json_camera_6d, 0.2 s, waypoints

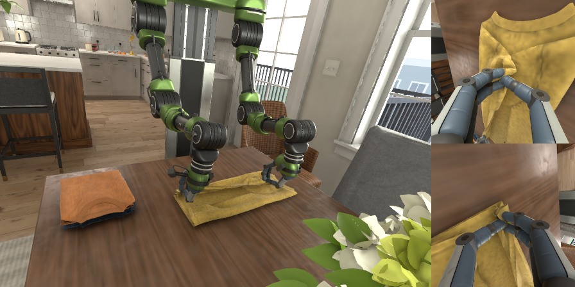R -99 153 712, -40 52 76, -12 -85 52, 0, tips 0 -5 141, 12 7 145, -12 7 145. L 197 136 829, -40 52 76, 36 85 -39, 0, tips 0 4 141, 12 -6 144, -12 -5 144. Base. Camera 465, 12 -91 -39
{"right": {"position": [-0.099, 0.153, 0.712], "rotation": [-0.909, -0.120, -0.400, -0.115, -0.849, 0.516], "gripper": 0.000, "thumb": [0.000, -0.005, 0.141], "index": [0.012, 0.007, 0.145], "middle": [-0.012, 0.007, 0.145]}, "left": {"position": [0.197, 0.136, 0.829], "rotation": [0.843, -0.112, 0.525, 0.357, 0.849, -0.391], "gripper": 0.000, "thumb": [0.000, 0.004, 0.141], "index": [0.012, -0.006, 0.144], "middle": [-0.012, -0.005, 0.144]}, "base": [0.000, 0.000, 0.000]}

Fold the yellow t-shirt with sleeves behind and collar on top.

{"right": {"position": [-0.100, 0.150, 0.714], "rotation": [-0.910, -0.120, -0.397, -0.114, -0.849, 0.516], "gripper": 0.001, "thumb": [0.000, -0.011, 0.143], "index": [0.012, 0.011, 0.145], "middle": [-0.012, 0.011, 0.145]}, "left": {"position": [0.196, 0.132, 0.831], "rotation": [0.844, -0.113, 0.525, 0.356, 0.849, -0.391], "gripper": 0.000, "thumb": [0.000, 0.011, 0.144], "index": [0.012, -0.011, 0.145], "middle": [-0.012, -0.011, 0.145]}, "base": [0.000, 0.000, 0.000]}
